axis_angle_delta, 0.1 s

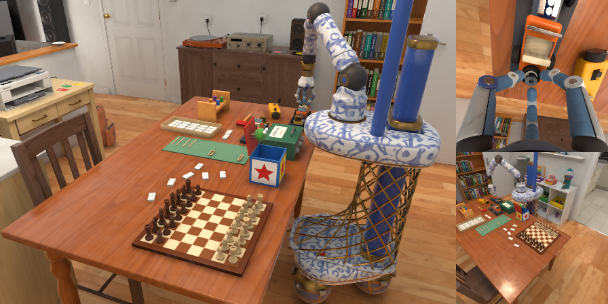R 296 -396 107, 0 -1 -100, 95 -30 0, 31, tips 0 -23 146, 20 12 146, -21 12 146. Base. Camera 59 1514 760, 30 -84 -46, -94 -34 0

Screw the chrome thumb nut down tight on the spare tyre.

position: 0.1 0.0 0.1; rotation: 0.00 0.00 1.00 27.5; gripper: 3.1; thumb: 0.0 0.0 0.0; index: 0.0 0.0 0.0; middle: 0.0 0.0 0.0
